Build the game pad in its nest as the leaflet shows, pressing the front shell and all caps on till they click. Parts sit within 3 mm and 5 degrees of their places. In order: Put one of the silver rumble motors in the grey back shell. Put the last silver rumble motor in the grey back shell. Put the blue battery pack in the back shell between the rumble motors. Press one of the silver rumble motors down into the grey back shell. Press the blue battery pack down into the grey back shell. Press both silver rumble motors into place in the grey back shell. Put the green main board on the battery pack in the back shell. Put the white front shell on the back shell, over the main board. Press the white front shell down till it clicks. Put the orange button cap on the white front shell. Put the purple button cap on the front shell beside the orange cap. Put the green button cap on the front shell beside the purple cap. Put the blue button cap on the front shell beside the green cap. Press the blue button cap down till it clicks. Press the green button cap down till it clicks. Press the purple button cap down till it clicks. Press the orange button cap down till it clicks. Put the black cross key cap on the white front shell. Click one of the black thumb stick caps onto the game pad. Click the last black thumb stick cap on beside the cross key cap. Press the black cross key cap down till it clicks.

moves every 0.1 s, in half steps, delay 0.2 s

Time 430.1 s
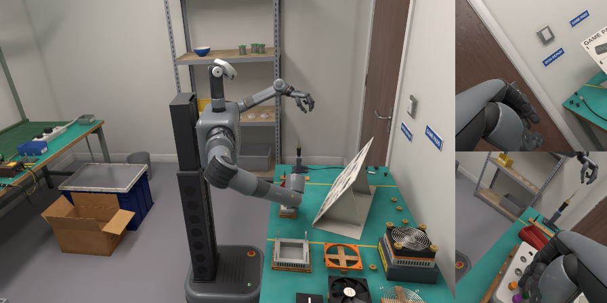C526 R551715550498599515521486597000t524544581i523545623m506544575r487540567e483631480 L604662700534590473418543538013t517468624i525438625m506438625r487460567e492668731

R514490481i500499500
R508506486i500497499
R503518494i500495499
R502522495
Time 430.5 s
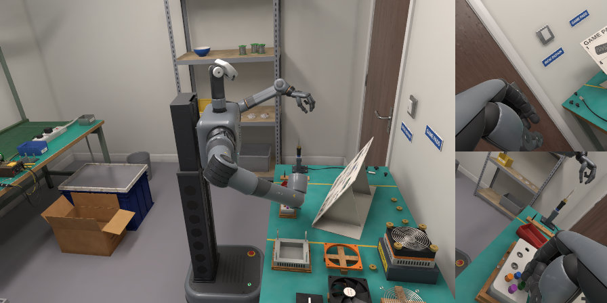C526 R553714546498599515521486597000t524544581i524549624m506544575r487540567e483631480 L605662700534590473418542538013t517468624i525438625m506438625r487460567e492668731

R500524496i500497499
R500528496i500500501
R499532494
R500532491
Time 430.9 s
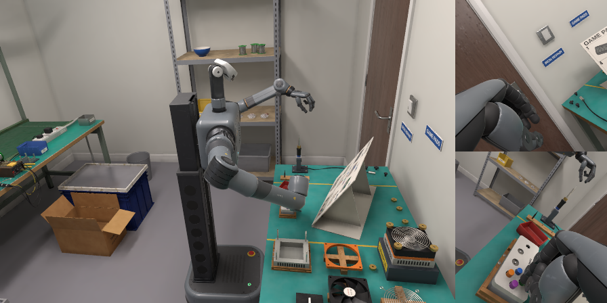C526 R553715546498599515521485597000t524544581i523546623m506544575r487540567e484633480 L604662700534590473418543538013t517468624i525438625m506438625r487460567e492668731

Ri500503501
hold
Ri500503501
R500522496
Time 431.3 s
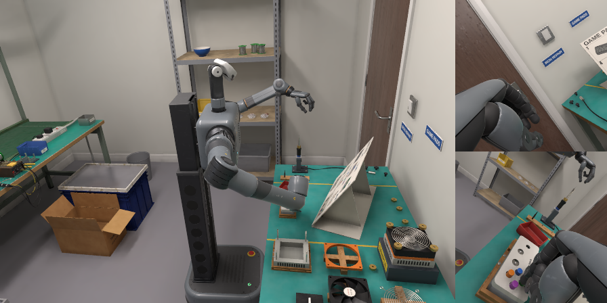C526 R553715546498599516521485597000t523543581i523546623m506544575r487540567e484633480 L604662700535590473418543538013t517468624i525438625m506438625r487460567e492668731

R500504496
R493492492i500504501
R483486489
R478490489i500501501
R484504493
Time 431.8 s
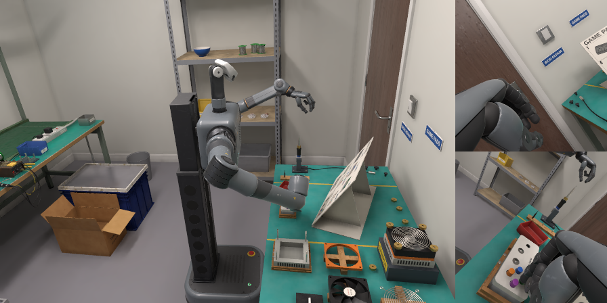C526 R552714545497599515521486597000t523544581i524548624m506544575r487540567e482629481 L605662699534590474418542538013t517468624i525438625m506438625r487460567e492668731

R494516494i500499500
R500522496
R500524496i500501500
R498528496i500498499
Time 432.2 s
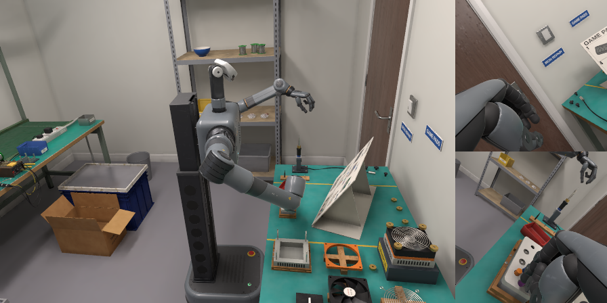C526 R550715543498599515521486597000t524544581i524548624m506544575r487540567e481628481 L605662700534590474418542538013t517468624i525438625m506438625r487460567e492668731

R499532494i500499500
Ri500503501
Ri500502501
hold
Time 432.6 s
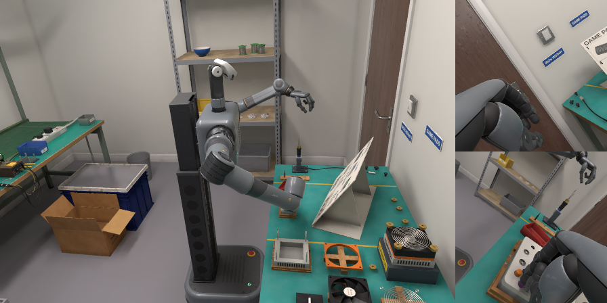C526 R550715544498599516521485597000t524544581i523545623m506544575r487540567e481629481 L604662700535590473418543537013t517468624i525438625m506438625r487460567e492668731

hold
R498514492
R497498495
R491490509
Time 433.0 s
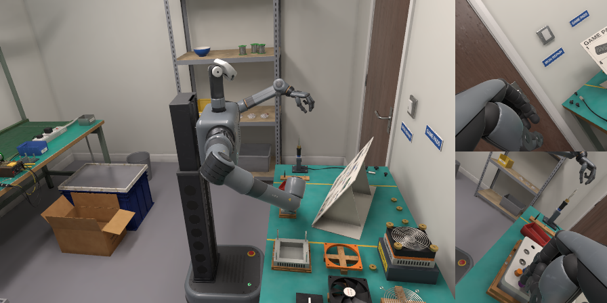C526 R550715544498599515521485597000t524544581i523546623m506544575r487540567e481628481 L604662700534590473418543538013t517468624i525438625m506438625r487460567e492668731

R485486522
R485496522
R492512511
R499520503
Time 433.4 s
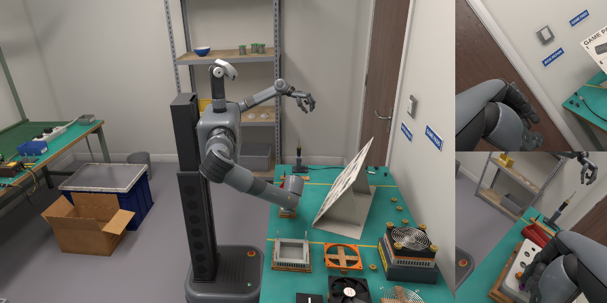C526 R547713546498599514521486597000t524544581i524548624m506544575r487540567e480626481 L605662700534590474418542538013t517468624i525438625m506438625r487460567e492668731

R501522497
R499526494
R499532494
hold
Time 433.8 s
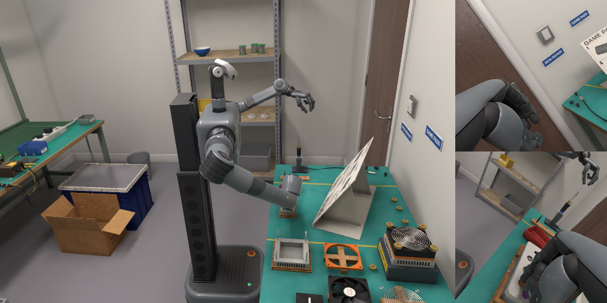C526 R547715547498599515521486597000t524544581i523547624m506544575r487540567e480628481 L605662700534590473418543538013t517468624i525438625m506438625r487460567e492668731

hold
R499532489
Ri500502501
hold
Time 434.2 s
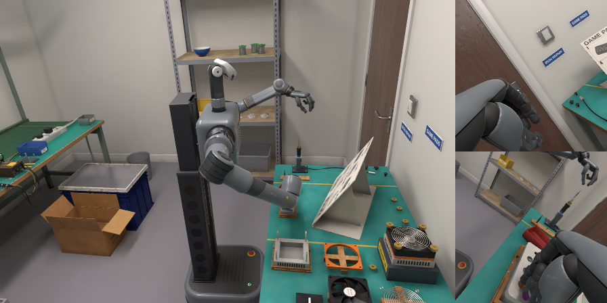C526 R547715548498599516521485597000t524544581i523545623m506544575r487540567e481628481 L604662700534590473418543538013t517468624i525438625m506438625r487460567e492668731

R500522491i500503501
R500504491
R502490495503500501500
R504480498511502499500
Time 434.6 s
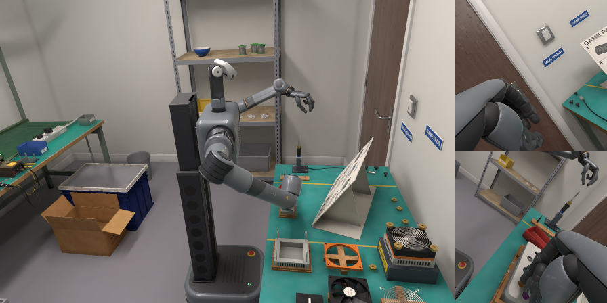C526 R547715547498599515521486597000t524544581i524548624m506544575r487540567e480627481 L605662700534590473418542538013t517468624i525438625m506438625r487460567e492668731

R504476500520502498500
R505480497527502499500i500499500
R508484493532504501500
R510486492534504500500
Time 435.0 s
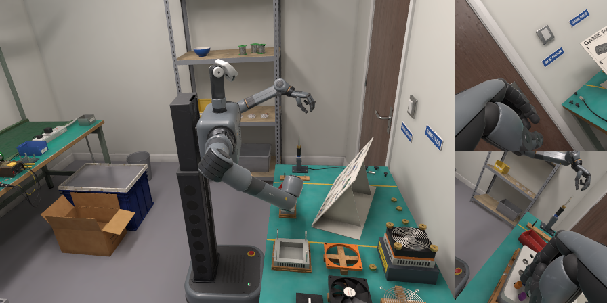C526 R548711547498597525522476595000t524544581i524548624m506544575r487540567e479625482 L605662700534590474418542538013t517468624i525438625m506438625r487460567e492668731

R510488492532502501500
R507488496528502501500
R505490497522502499500
R504494498515502498500
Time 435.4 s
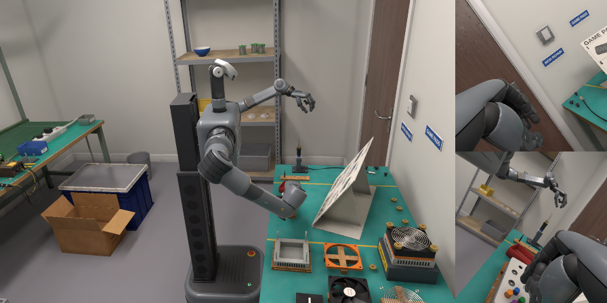C526 R550707546499588547524454586000t524544581i523547624m506544575r487540567e479629481 L605662700534590474418542538013t517468624i525438625m506438625r487460567e492668731

R502498499509502500500
hold
hold
hold
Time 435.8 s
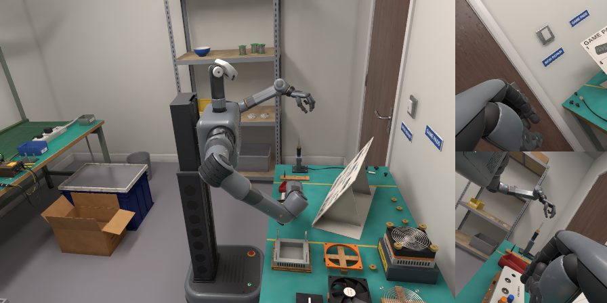C526 R550706546500583556525446580000t524544581i523547624m506544575r487540567e479630481 L605662700534590474418542538013t517468624i525438625m506438625r487460567e492668731

R498500501498498501500
R498502501493498499500
R498504501487498501500
R495506503479498500500
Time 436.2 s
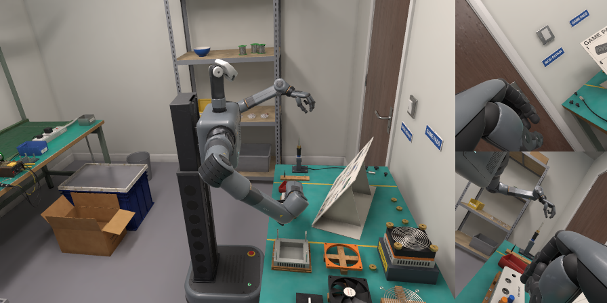C526 R550706546500584554524448582000t524544581i523547624m506544575r487540567e479630481 L605662700534590474418542538013t517468624i525438625m506438625r487460567e492668731

R493506504477498499500
R494508501475498500500
R494508501475498500500
R494508501475498500500
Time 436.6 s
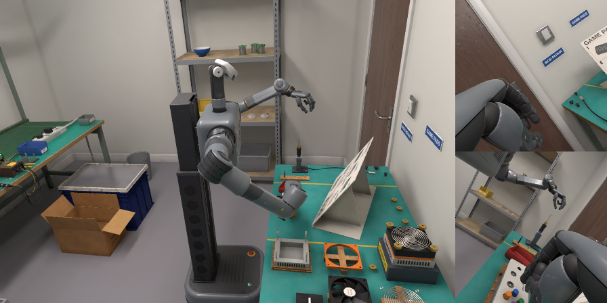C526 R549708546499592540523462589000t524544581i523547624m506544575r487540567e479626481 L605662700534590474418542538013t517468624i525438625m506438625r487460567e492668731

R493508504475498500500
R493510504475498500500
R495510503478498501500
R496516500486498499500
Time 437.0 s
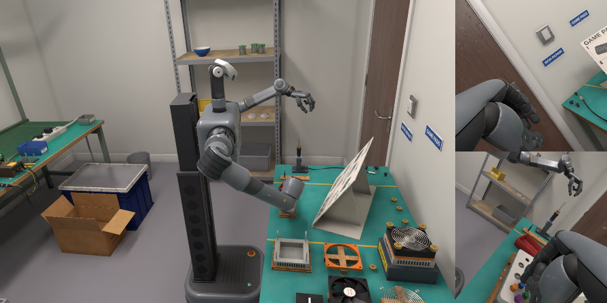C526 R547710546498598522522479595000t524544581i523547624m506544575r487540567e479624482 L605662700534590474418542538013t517468624i525438625m506438625r487460567e492668731

R498522501493500499500
R498516501
hold
hold
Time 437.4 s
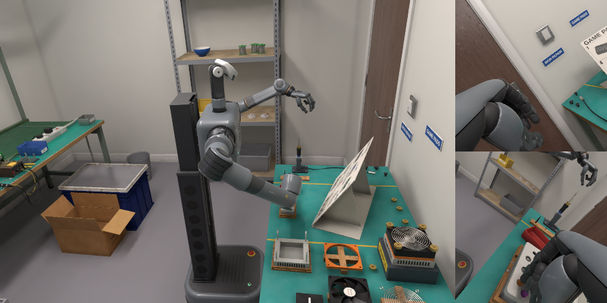C526 R547714546498599515521486597000t524544581i523547624m506544575r487540567e479626482 L605662700534590474418542538013t517468624i525438625m506438625r487460567e492668731

hold
R502508504
R504516507
R505520509
R505526504
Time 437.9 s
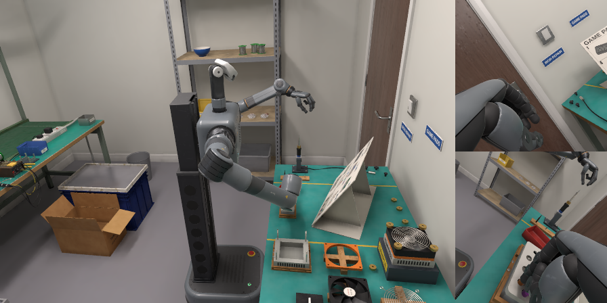C526 R547715547498599515521486597000t524544581i523546623m506544575r487540567e480627481 L605662700534590474418542538013t517468624i525438625m506438625r487460567e492668731

R502532499i500501501
R502538495498500501500
R502538492i500506502
Ri501507503
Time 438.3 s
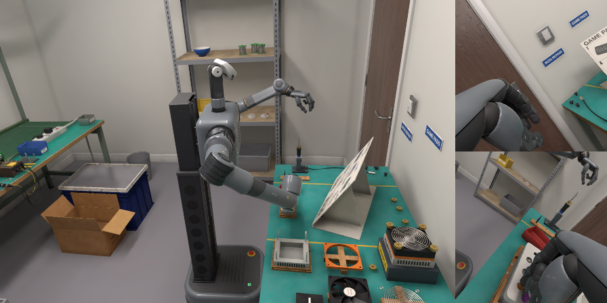C526 R547715549498599515521485597000t523542581i523540621m506544575r487540567e481630481 L604662700535590473418543538013t517468624i525438625m506438625r487460567e492668731

Rt500502499
Rt500502499i501508503
Ri501510504
R502526492
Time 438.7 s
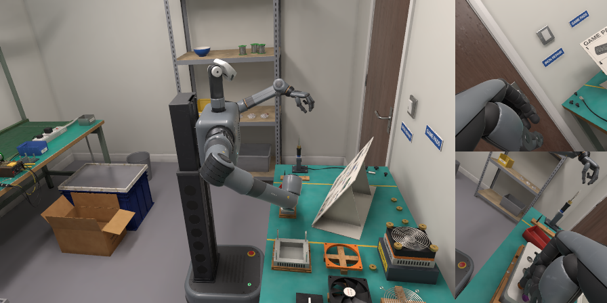C526 R547715549498599515521486597000t523542581i523540621m506544575r487540567e481630481 L604662700535590473418543538013t517468624i525438625m506438625r487460567e492668731

R502508492i501512505
R503494494504500500500i501513505
R504480498511500499500t501502499i501514504
R504474500518502499500i501506502
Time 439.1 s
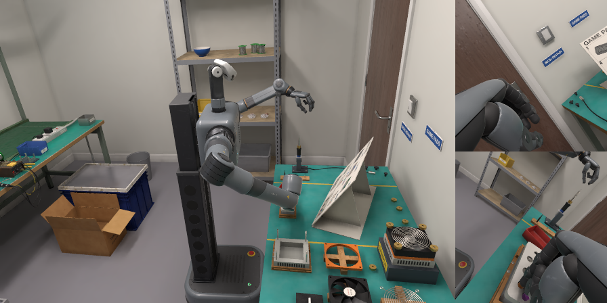C526 R548715547497599515521486597000t523543581i523546623m506544575r487540567e480628481 L605662700534590474418542538013t517468624i525438625m506438625r487460567e492668731

R504476495527502499500i500497499
R505482493532504501500i499492498
R506486490534504500500i499494498
R509488491533504498500i500496499
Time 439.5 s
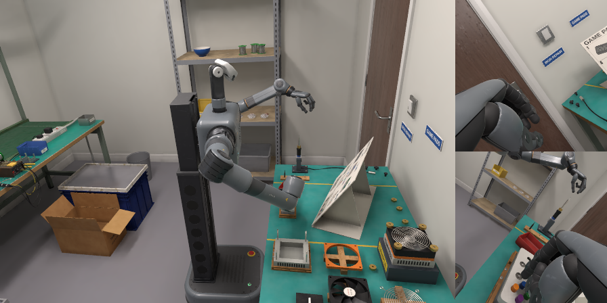C526 R549710547498595530522471593000t524544580i524552625m506544575r487540567e479627481 L605662700534590473418542538013t517468624i525438625m506438625r487460567e492668731

R507488492530502500500
R504490495523502501500
R503494496516502500500
R502498499509502500500
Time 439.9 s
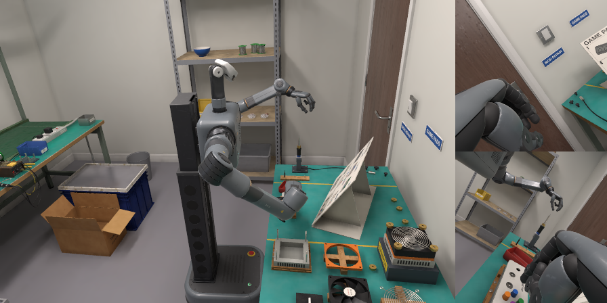C526 R550706546500585552524449583000t524544580i524548624m506544575r487540567e479630481 L605662700534590474418542538013t517468624i525438625m506438625r487460567e492668731

R500500500
hold
hold
R501498497 L498498501i500501500m500501500
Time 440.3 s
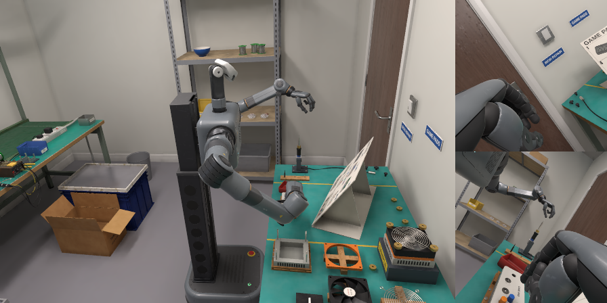C526 R550706546500583556525446580000t524544580i524548624m506544575r487540567e479630481 L605662700534590474418542538013t517468624i525438625m506438625r487460567e492668731

R509488484496500500500 L490480503501500502500t500505500i500495500m500495500
R518474467493502499500 L479460507502500504500t500509500i501491500m500491500
R528460451487506501500 L468438516503500505500
R534448438479510500500 L458420523504500507500
R539438430474510498500 L455408530507498508500
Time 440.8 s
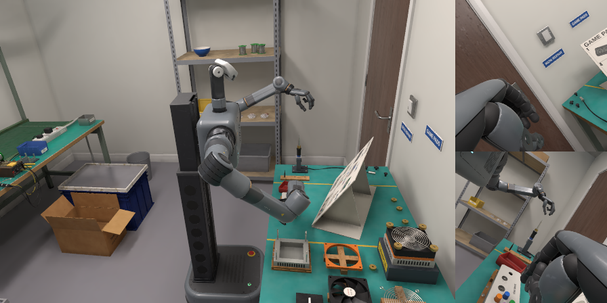C526 R553702541501585552526449582000t524544580i524548624m506544575r487540567e478626482 L602656701533591474417541538024t517473624i525433625m506433625r487460567e491664733

R542434427470512499500 L456408536508496507500
R543434424470514500500 L466418542509496504500
R544436423475514505500 L476430543513494502500
R546436422483514511500 L487454539513494499500
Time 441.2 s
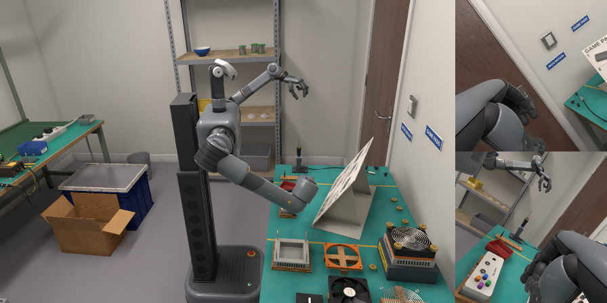C526 R562689525505594534533466588000t524544580i524548624m506544575r487540567e476615485 L592637708529593480415535538030t517476624i526430625m506430625r487460567e491655735

R548436421491514516500 L499474530511496499500
R547438419494512517500 L502490517
R548440421494512517500e549562482
R543444428491512516500
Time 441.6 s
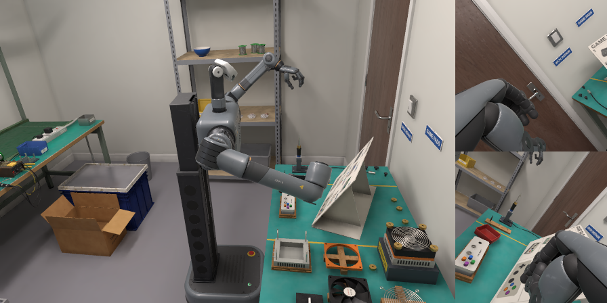C526 R571675508499597524544479587000t524544580i524548624m506544575r487540567e480622482 L590628716530595488413532538031t517476624i526430625m506430625r487460567e492650736

R536450441489510513500
R525464459490506508500
R517476472493504504500
R508488486
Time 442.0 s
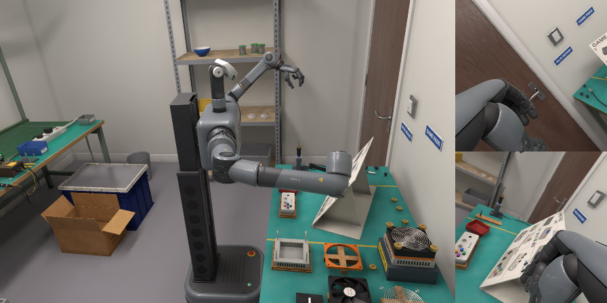C526 R579664493491598519553489584000t524544580i524548624m506544575r487540567e491630481 L590628716530595488413532538031t517476624i526430625m506430625r487460567e492650736

hold
hold
hold
B500500497
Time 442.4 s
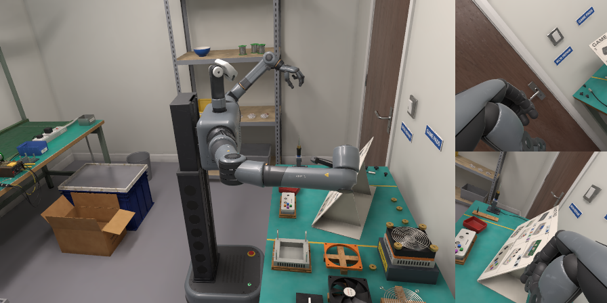C526 R581662491490598516554491584000t524544580i524548624m506544575r487540567e493631481 L590628716530595488413532538031t517476624i526430625m506430625r487460567e492650736

B500500491
B500500483
B500500475
R498500496 L501500497 B500500469
L501500497 B500500464
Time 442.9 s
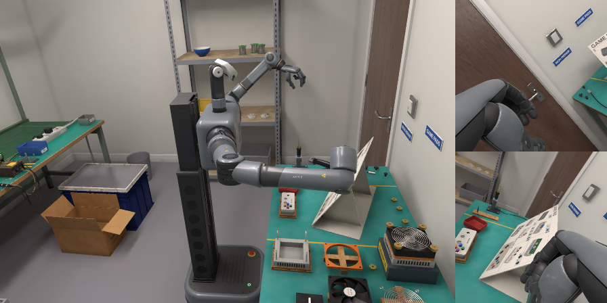C526 R576662486491598517557492582000t524544580i524548624m506544575r487540567e488631480 L594628711529595487415532542031t517476624i526430625m506430625r487460567e497650734

B500500459
B500500453
L501500497 B500500447
R497500499 B500500442
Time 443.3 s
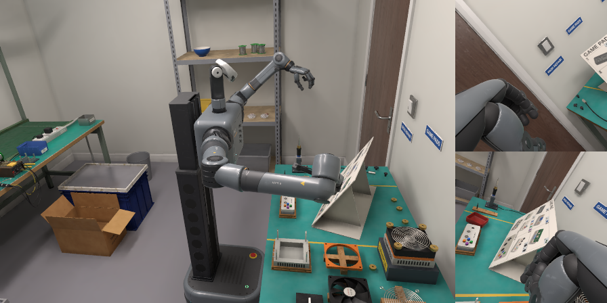C526 R563662476492598518565491575000t524544580i524548624m506544575r487540567e472631479 L604628697528595484420532550031t517476624i526430625m506430625r487460567e512650730

B500500437
B500500433
B500500429
B500500425
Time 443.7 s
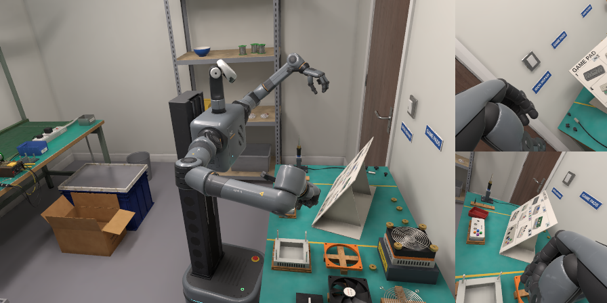C526 R537662461496598519577491563000t524544580i524548624m506544575r487540567e448630481 L618628672525595479430532563031t517476624i526430625m506430625r487460567e533650720

B500500421
L499498498 B500500418
R497500499 B500500416
B500500415
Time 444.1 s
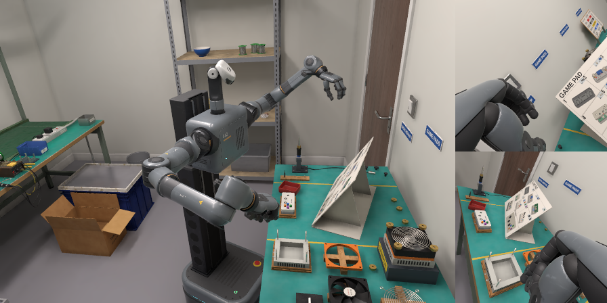C526 R502662450500598519589491544000t524544580i524548624m506544575r487540567e419630489 L628628637519595474446532577031t517476624i526430625m506430625r487460567e557650702

L500500500 B500500414
B500500413
B500500413
B500500413
